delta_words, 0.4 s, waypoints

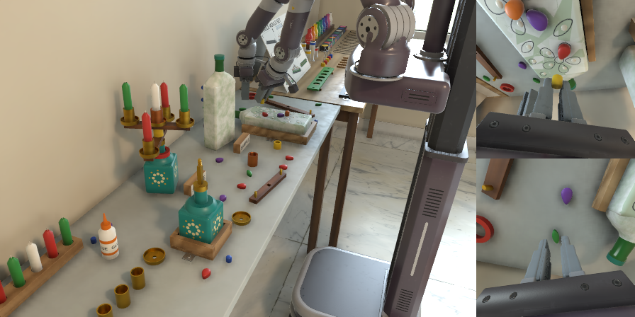R 38 595 1571, 0 100 0, 4 0 -100, 21. L 90 541 1411, -31 86 40, -79 0 -61, 15. Base. Camera 659, 1 49 87, 100 -2 0

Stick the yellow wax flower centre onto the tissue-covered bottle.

R right 1 down 39 away 2 ccw 2 open 3 L left 1 down 29 tipaway 0 close 5 B500500500
